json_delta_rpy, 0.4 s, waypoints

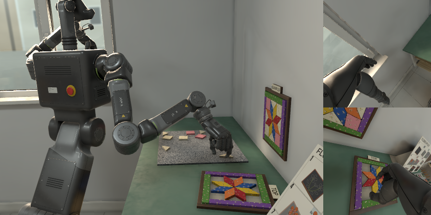R 17 -651 113, 0 -1 -100, -32 -95 1, 25, tips 15 19 125, 15 74 126, 6 44 74, -9 40 66, -21 39 59. L 387 199 478, 0 0 -100, -100 0 0, 96, tips 15 12 123, 21 -106 124, 4 -106 125, -13 -107 122, -28 -104 102. Base. Camera -929 -822 527, 89 39 -23, 39 -92 -4

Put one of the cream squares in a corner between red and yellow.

{"right": {"position": {"x": 154.0, "y": 76.4, "z": 5.1}, "rotation": {"roll": 0.4, "pitch": 0.0, "yaw": 4.0}, "thumb": {"thumb_x": 0.1, "thumb_y": -0.2, "thumb_z": 0.0}, "index": {"index_x": 0.0, "index_y": -0.1, "index_z": 0.0}, "middle": {"middle_x": 0.0, "middle_y": 0.1, "middle_z": 0.2}, "ring": {"ring_x": 0.0, "ring_y": -0.1, "ring_z": -0.1}, "little": {"little_x": 0.2, "little_y": 0.0, "little_z": -0.4}}, "left": {"position": {"x": -0.1, "y": 0.3, "z": 0.1}, "rotation": {"roll": -0.1, "pitch": 0.0, "yaw": 0.0}}}
